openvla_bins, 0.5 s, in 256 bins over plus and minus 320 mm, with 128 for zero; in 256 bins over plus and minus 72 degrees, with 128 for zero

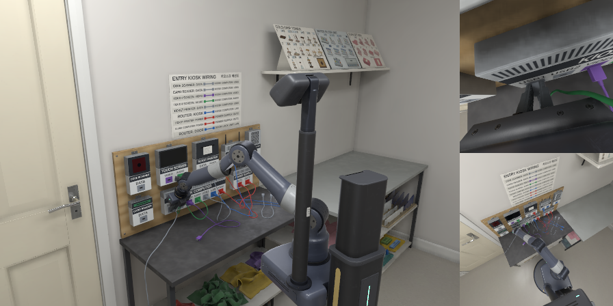R -290 281 1690, -40 67 63, 73 -18 66, 15. Base. Camera 820, 0 -96 -27

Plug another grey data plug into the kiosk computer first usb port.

128 128 128 128 128 128 60 128 128 128
